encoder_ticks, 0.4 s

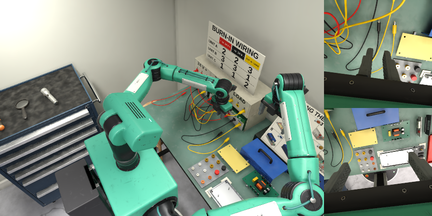R joints 97 21 -69 78 -89 115 -121, 644 -95 1216, 0 0 -100, 0 -100 0, 110. L joints 89 38 -90 96 86 -87 60, 628 172 1000, 7 0 -100, 1 -100 0, 19. Torso joints 658. Base. Camera 1 -417 2004, 29 60 -75, 86 -50 -7
3152,2282,1268,2933,1041,3353,669,110,3065,2475,1021,3146,3021,1056,2727,19,658,0,0,2048

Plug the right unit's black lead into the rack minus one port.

3150,2282,1268,2935,1040,3352,670,110,2997,2473,978,3162,2839,1167,2824,0,659,0,0,2048
